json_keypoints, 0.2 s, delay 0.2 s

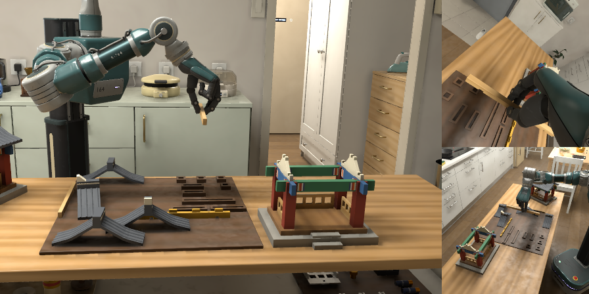R 610 -132 253, -1 -1 -100, 76 65 -1, 5, tips 15 35 124, 23 56 125, 7 55 125, -10 43 56, -22 41 51. Base. Camera 1353 -1161 480, -54 81 -25, 83 56 3
{"arm": {"points": [611.3, -131.3, 373.3, 600.7, -140.6, 253.5, 619.9, -124.0, 253.2], "thumb": [14.9, 35.2, 124.1], "index": [23.2, 55.9, 125.1], "middle": [7.1, 55.3, 125.2], "ring": [-9.8, 42.6, 55.6], "little": [-21.7, 41.5, 51.1]}, "base": [0.0, 0.0, 0.000]}

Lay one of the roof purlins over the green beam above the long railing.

{"arm": {"points": [614.2, -128.8, 371.9, 605.4, -136.6, 252.1, 620.5, -123.5, 251.8], "thumb": [15.3, 48.5, 119.9], "index": [22.7, 49.3, 122.3], "middle": [6.1, 48.1, 121.5], "ring": [-9.9, 42.9, 55.2], "little": [-21.1, 41.0, 51.5]}, "base": [58.8, 46.9, 0.001]}
